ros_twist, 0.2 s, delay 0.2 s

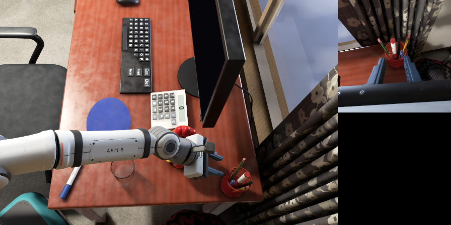R 728 -466 958, 47 -59 -66, -79 -62 -1, 35. Camera 422 -492 1752, 38 27 -89, 67 -74 6

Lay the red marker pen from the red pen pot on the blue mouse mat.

twist: {linear: {x: 0.010, y: -0.008, z: -0.009}, angular: {x: -0.04, y: -0.05, z: 0.00}}
gripper: {position: 0.035}
